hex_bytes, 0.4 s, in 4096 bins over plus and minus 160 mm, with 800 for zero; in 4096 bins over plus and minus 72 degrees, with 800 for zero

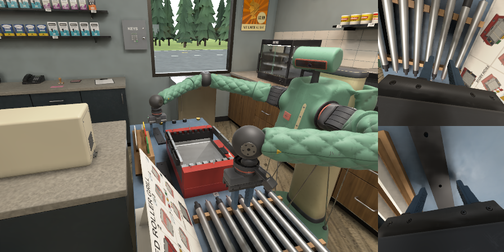R -206 580 1240, 0 100 -1, 94 0 34, 70. L 156 462 478, 0 100 0, -96 0 -27, 33. Base. Camera 613, 0 40 92, 100 0 0

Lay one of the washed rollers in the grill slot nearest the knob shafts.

8008008008008008005DA8028018FE800800800B44800800800
